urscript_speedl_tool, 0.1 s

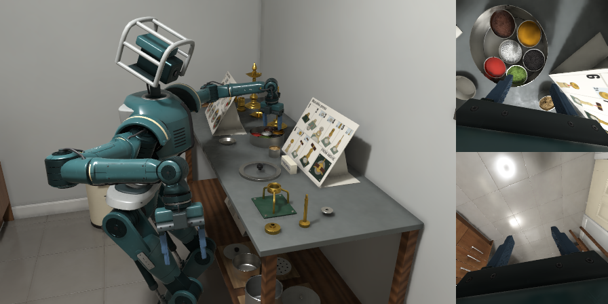R -103 620 807, 12 94 -31, 98 -7 17, 76. L 221 702 1957, 7 100 7, 77 -1 -64, 76. Base. Camera 1621, 0 40 92, 100 0 0

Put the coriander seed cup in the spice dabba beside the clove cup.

speedl(in_tool([0.000, 0.000, 0.000, 0.00, 0.00, 0.00]), a=5) # right
rq_move(79) # right
speedl(in_tool([-0.090, 0.084, 0.021, -0.10, -0.13, 0.69]), a=5) # left
rq_move(79) # left
set_base([0.000, 0.000, 0.00])
